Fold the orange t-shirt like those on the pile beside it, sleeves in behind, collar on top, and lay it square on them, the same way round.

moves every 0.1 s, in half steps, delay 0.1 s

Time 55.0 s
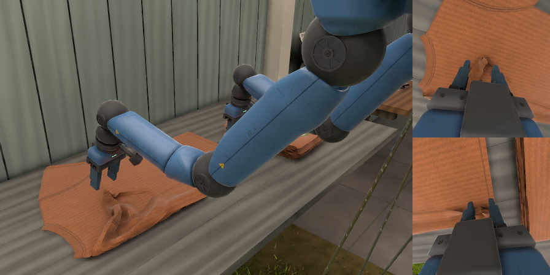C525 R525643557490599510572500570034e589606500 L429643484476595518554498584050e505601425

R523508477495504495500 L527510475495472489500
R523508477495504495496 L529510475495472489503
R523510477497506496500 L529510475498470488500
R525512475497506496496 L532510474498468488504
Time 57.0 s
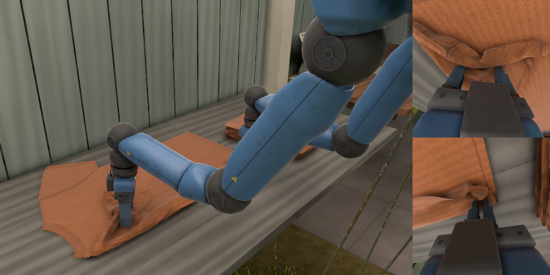C525 R538658544500600500578500562014e597612491 L445659467496600499489501599067e510606420

R481500526 L463498493
R478500529 L463498493
R476500531 L461500493
R478500529 L459500493
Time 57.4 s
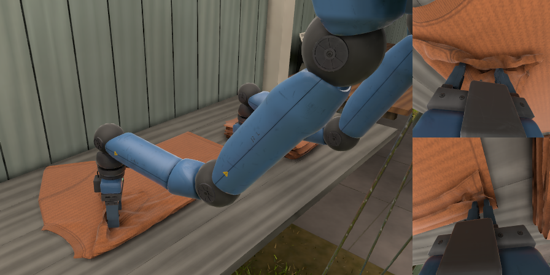C525 R533658550500600500578500562014e592608497 L436659466496600499489501599067e504602421

R478500529 L461498493
R478500529 L463498493
R479500526 L465498494
R481500524 L467500492
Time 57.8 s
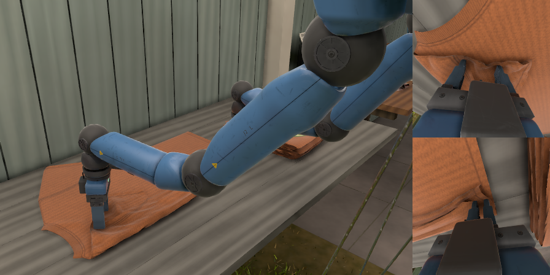C525 R529658556500600500578500562014e588605501 L429659464496600499489501599067e499598422

R485498520 L470500494
R486496518500500502505 L476496497
R488490515503500504500 L484486500501504506500
R488478513509500507510 L489476505500506512497
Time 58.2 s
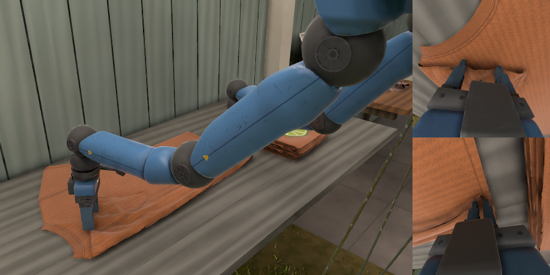C525 R525657561499600501578500562014e584601505 L422658463494600499490500599067e494594423

R489470511513500510500 L493470509498508516500
R486466514515500512506 L493466509498508518500
R486468514513500510500 L493468509498508516500
R489474511509500507500 L491474509499508512500
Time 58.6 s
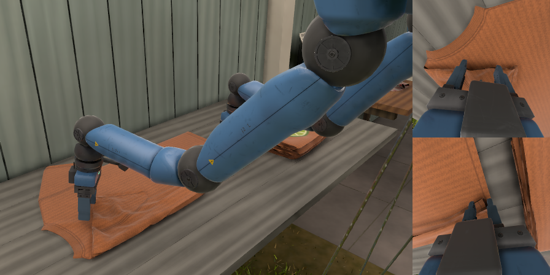C525 R522650564491599511578500562028e586603503 L420651465482598499496500600064e498597423

R493486505505500505500 L493486505499504508500
R498496502
hold
hold
hold
